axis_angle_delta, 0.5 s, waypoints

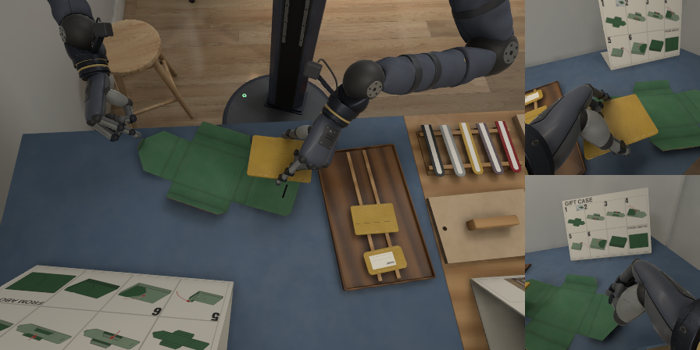R 504 -239 897, 17 70 -69, 99 -12 13, 0, tips 21 44 80, 17 47 124, 6 43 74, -10 40 66, -23 39 60. L 468 83 882, 8 -57 -82, -99 -14 0, 67, tips 14 10 123, 16 -100 126, 6 -44 63, -10 -42 56, -22 -42 51. Base. Camera 751 107 1501, -35 -9 -93, -26 96 1

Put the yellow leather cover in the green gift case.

right position: 0.0 0.0 0.0; thumb: 0.0 0.0 0.0; index: 0.0 0.1 0.1; middle: 0.0 0.0 0.0; ring: 0.0 0.0 0.0; little: 0.0 0.0 0.1
left position: 3.2 -13.0 -0.7; rotation: -0.01 -0.03 -1.00 10.6; gripper: 5.2; thumb: 0.1 -1.1 0.2; index: 0.0 1.0 0.2; middle: 0.0 0.0 0.0; ring: 0.0 0.0 0.0; little: 0.0 0.0 0.0
base: 0.0 0.0 0.0
